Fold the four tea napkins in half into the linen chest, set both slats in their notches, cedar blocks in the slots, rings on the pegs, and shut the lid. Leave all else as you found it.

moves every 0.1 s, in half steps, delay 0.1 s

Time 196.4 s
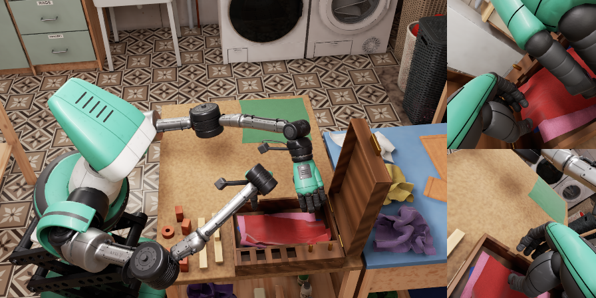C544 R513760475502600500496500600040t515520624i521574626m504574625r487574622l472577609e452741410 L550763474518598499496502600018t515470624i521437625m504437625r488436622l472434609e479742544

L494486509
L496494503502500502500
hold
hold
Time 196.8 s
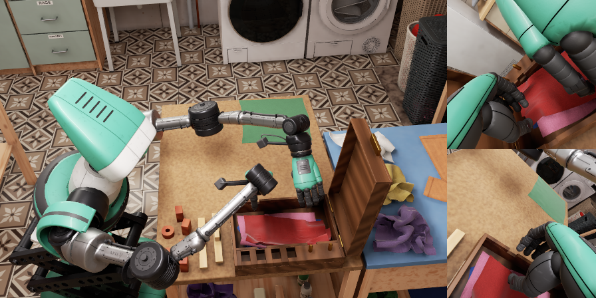C544 R513760475502600500496500600040t515520624i521574626m504574625r487574622l472577609e452741410 L549761475517598501496500600018t515470624i521437625m504437625r488436622l472434609e478741543

L501506492
L499514486
L500520480
L500522478e499504486
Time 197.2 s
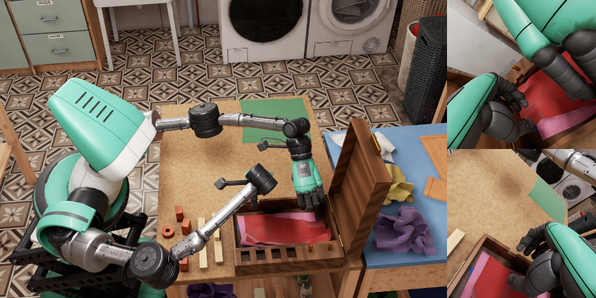C544 R513760475502600500496500600040t515520624i521574626m504574625r487574622l472577609e452741410 L550764473517598501496500600018t515470624i521437625m504437625r488436622l472434609e478742541

L501526473e497504482
L501526473
L501530471
L501530471
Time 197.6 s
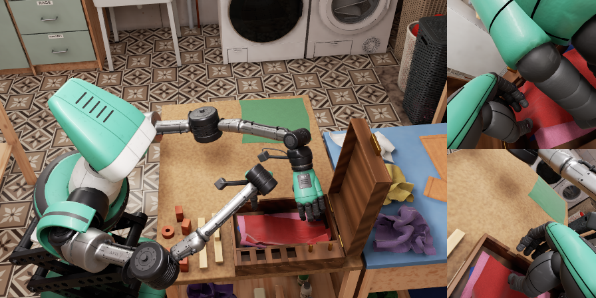C544 R513760475502600500496500600040t515520624i521574626m504574625r487574622l472577609e452741410 L550770467517599501496500600018t515470624i521437625m504437625r488436622l472434609e478743537

L500532476
L500530480
L501532482
L499530486
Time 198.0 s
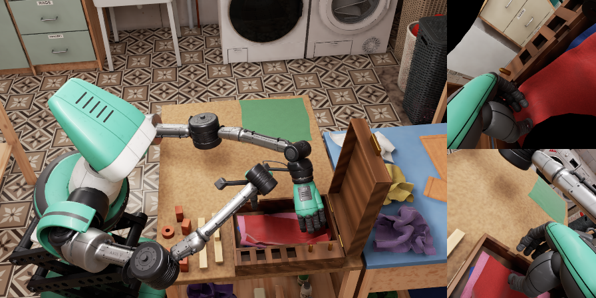C544 R513760475502600500496500600040t515520624i521574626m504574625r487574622l472577609e452741410 L550777462517599501496500600018t515470624i521437625m504437625r488436622l472434609e478746533

L501526492
L500522498
L498512500
hold
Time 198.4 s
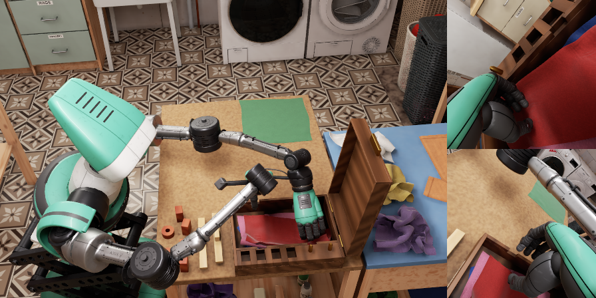C544 R513760475502600500496500600040t515520624i521574626m504574625r487574622l472577609e452741410 L550781461517599501496500600018t515470624i521437625m504437625r488436622l472434609e478749533

hold
L500500500
L500500500
hold
L500500500
L500502500
